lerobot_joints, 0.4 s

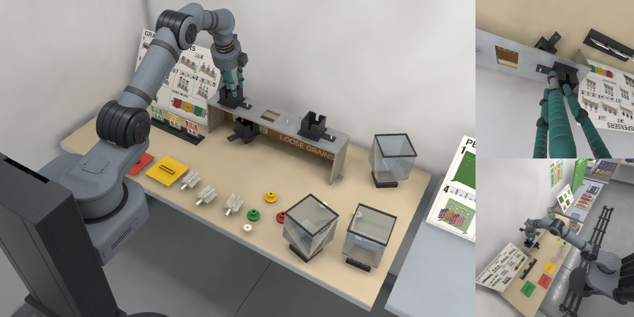R joints -9 5 55 63 -15 54 109, 772 51 249, 27 0 -96, -84 49 -23, 37. Torso joints 861. Base. Camera -354 -652 1164, 62 38 -69, 52 -85 -1
{"j1.pos": -8.7, "j2.pos": 5.5, "j3.pos": 55.4, "j4.pos": 62.7, "j5.pos": -15.4, "j6.pos": 54.0, "j7.pos": 109.2, "grip.pos": 29, "t1.pos": 860.6, "forward.pos": 0.0, "left.pos": 0.0, "turn_left.pos": 0.0}

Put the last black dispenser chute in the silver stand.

{"j1.pos": -8.2, "j2.pos": 4.1, "j3.pos": 41.8, "j4.pos": 90.8, "j5.pos": -12.0, "j6.pos": 42.7, "j7.pos": 92.2, "grip.pos": 36, "t1.pos": 860.5, "forward.pos": 0.0, "left.pos": 0.0, "turn_left.pos": 0.0}
